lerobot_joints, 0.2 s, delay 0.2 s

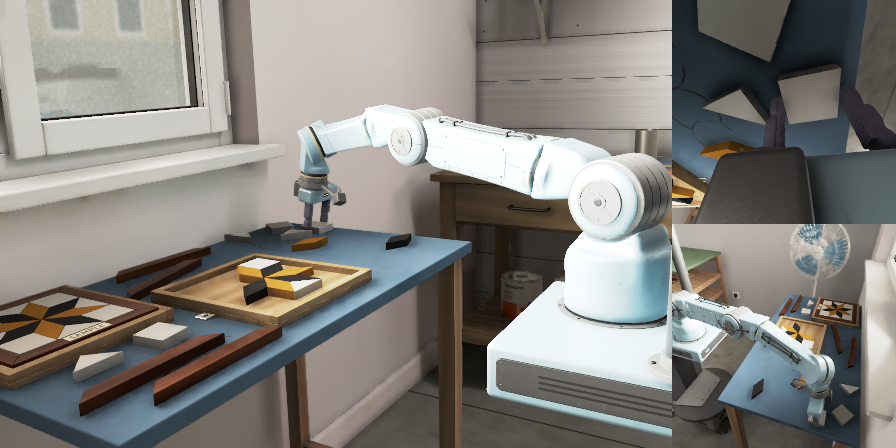R joints 17 75 -4 27 -16 81 -42, 786 -223 806, 18 0 -98, -2 -100 0, 55. Torso joints 441. Camera -136 1040 1146, 54 -81 -22, -84 -55 -4
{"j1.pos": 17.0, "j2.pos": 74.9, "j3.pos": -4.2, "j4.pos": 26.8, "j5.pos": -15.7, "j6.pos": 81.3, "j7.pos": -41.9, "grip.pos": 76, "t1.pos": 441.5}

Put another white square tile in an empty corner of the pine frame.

{"j1.pos": 16.4, "j2.pos": 71.9, "j3.pos": -4.8, "j4.pos": 28.3, "j5.pos": -16.2, "j6.pos": 83.0, "j7.pos": -41.0, "grip.pos": 69, "t1.pos": 441.6}
